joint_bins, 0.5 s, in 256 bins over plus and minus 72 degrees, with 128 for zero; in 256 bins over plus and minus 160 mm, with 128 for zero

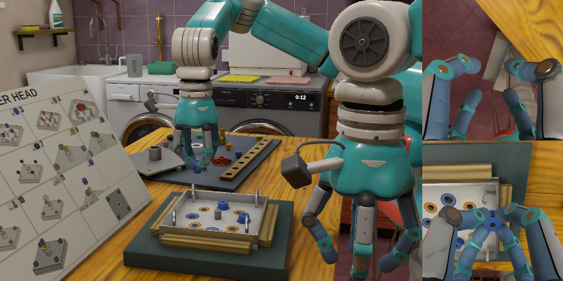R joints 119 48 -102 97 -62 73 45, 467 -122 114, 0 0 -100, -95 -32 0, 12, tips 0 -12 122, 12 0 122, 0 13 122, -13 0 122. L joints 137 83 -123 122 -62 73 23, 379 301 146, 1 0 -100, 88 -47 1, 38, tips 0 25 123, 25 0 123, 0 -26 123, -25 0 123. Torso joints 331. Base. Camera 606 666 383, -20 -94 -27, -98 21 -1

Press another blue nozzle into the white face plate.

122 106 129 106 127 127 129 0 128 128 128 128 128 128 128 128 128 128 128 128 128 128 128 128 128 128 128 77 128 128 128 128 128 128 128 128 128 128 128 128 128 128 128 128
